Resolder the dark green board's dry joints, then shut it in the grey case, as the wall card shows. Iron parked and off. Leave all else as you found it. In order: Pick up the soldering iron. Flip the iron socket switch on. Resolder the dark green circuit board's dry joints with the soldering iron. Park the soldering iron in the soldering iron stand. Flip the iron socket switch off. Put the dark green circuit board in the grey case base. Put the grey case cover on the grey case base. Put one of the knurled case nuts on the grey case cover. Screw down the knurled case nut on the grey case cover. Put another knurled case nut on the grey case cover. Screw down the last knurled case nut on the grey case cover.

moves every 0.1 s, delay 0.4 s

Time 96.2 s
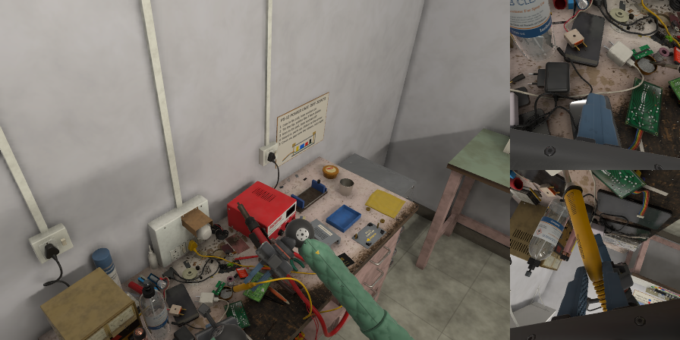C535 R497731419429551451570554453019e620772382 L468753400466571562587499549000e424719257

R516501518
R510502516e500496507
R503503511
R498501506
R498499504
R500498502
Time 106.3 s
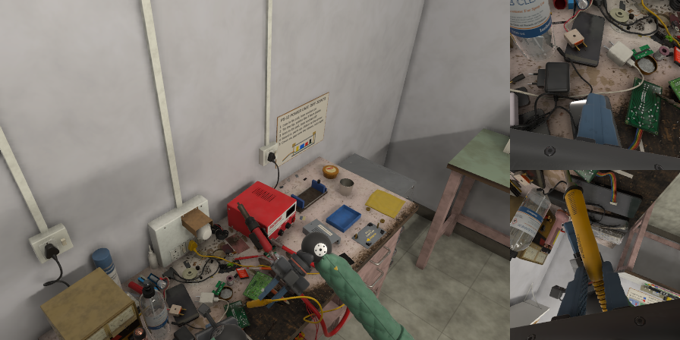C535 R508731405429551451570554453019e629778374 L468754400466571562587499549000e424719258

hold
hold
hold
R501499500
hold
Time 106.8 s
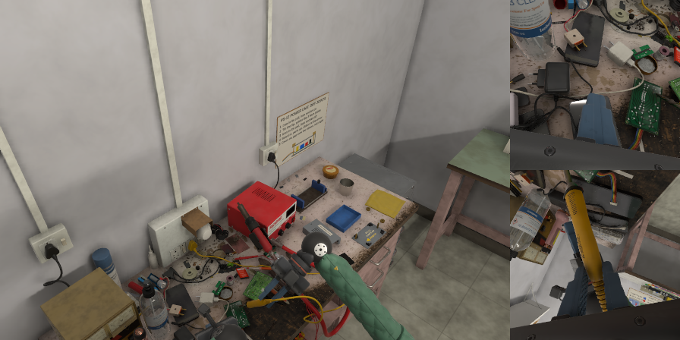C535 R508731405429551451570554453019e630778374 L468754400466571562587499549000e424719258

hold
R501499500
hold
hold
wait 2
R501499501
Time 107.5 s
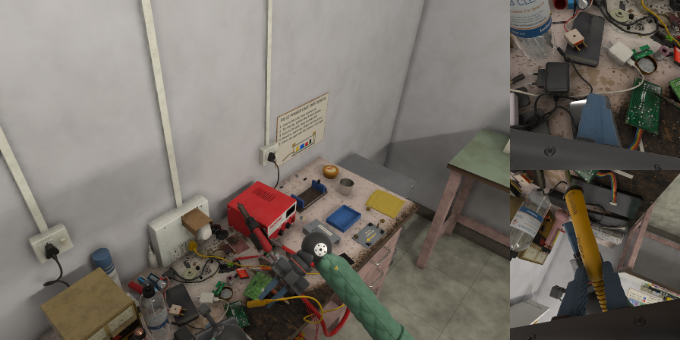C535 R508731406429551451570554454019e630778374 L468754400466571562587499549000e424719258

hold
hold
hold
hold
hold
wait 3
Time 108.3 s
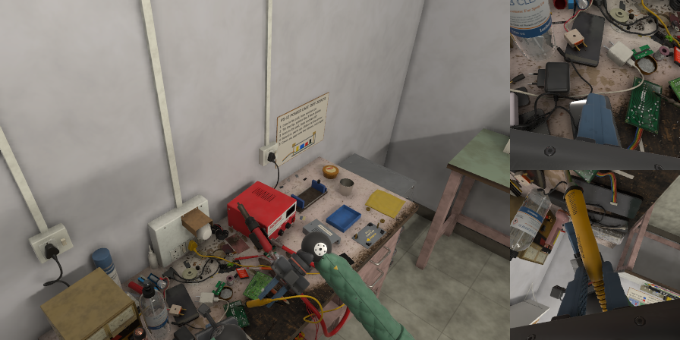C535 R507731406429551451570554454019e630778374 L468754400466571562587499549000e424719258

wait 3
R502496500 L501497502
R502492501 L500495506501500501500
R502485505 L500492511502499501500
R502480510 L500490516503499502500
R502474519 L500487520503499502500
R501471527500501500500e484483525 L499485523503498502500
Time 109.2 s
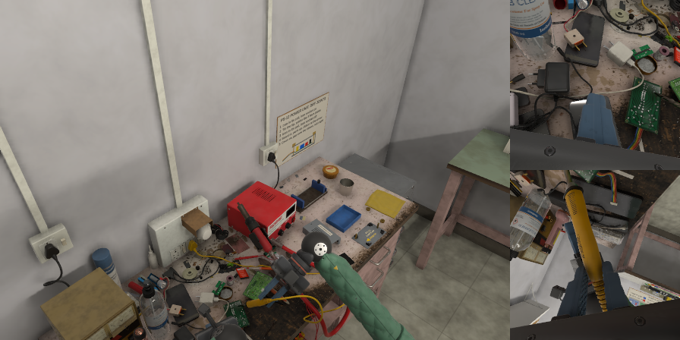C535 R508731406429551451570554453019e630778374 L468753401466571562587499549000e424719258

R497470537500504500500e481480527 L498484524504498503500
R492474543499507500500e482480526 L499485524504498503500
R488479549499511500500e484481523 L498485524504498503500
R484482552499516500500e483483519 L499484525504498502500
R483487552498518500500e484485515 L498485523504498502500
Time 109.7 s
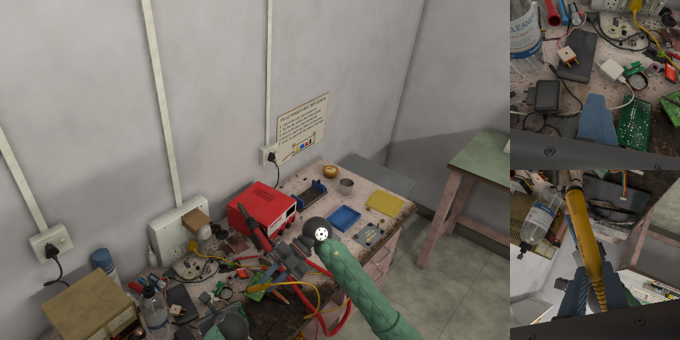C535 R508721414429551452570553453019e626772383 L466748410463567564586500551000e426719265

R483490553498519500500e485485514 L498484523504499503500
R487493551499517500500e487486514 L498484524504499503500
R493497547499513500500e491487513 L499484524504498503500
R500500539499508500500e495489512 L499486521504498502500
R505503531500504500500e499491510 L499487518503499502500
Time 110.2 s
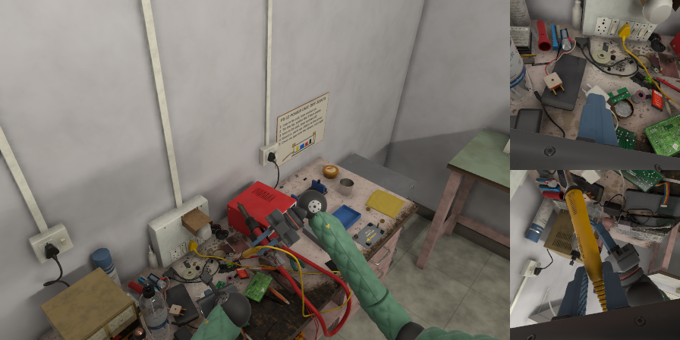C535 R500711442419550468557551436019e616762395 L465741424457560567584500554000e428720278

R506503520 L499491512502499502500
R505501512 L500493508
R503499505 L501496504501500500500
L501497501501500500500
hold
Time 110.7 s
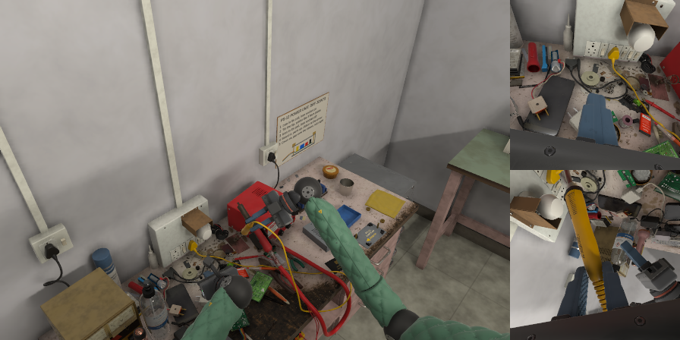C535 R497711462416550481546550427019e614758400 L463735434453555569583500556000e430720286

R501499499
hold
hold
R499500499500501500500
R496503500501502499500
